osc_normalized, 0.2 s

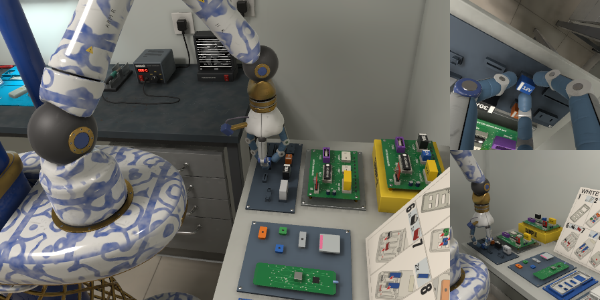R 389 236 24, 1 0 -100, 11 99 1, 24, tips 0 -20 146, 18 10 147, -17 10 147. Base. Camera 446 -527 629, -16 79 -59, 99 12 -11

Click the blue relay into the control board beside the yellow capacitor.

[0.000, 0.000, 0.000, 0.000, 0.000, 0.000, 0.78, 0.000, 0.030, 0.001, -0.024, -0.016, 0.003, 0.034, -0.019, -0.001, 0.000, 0.000, 0.000]
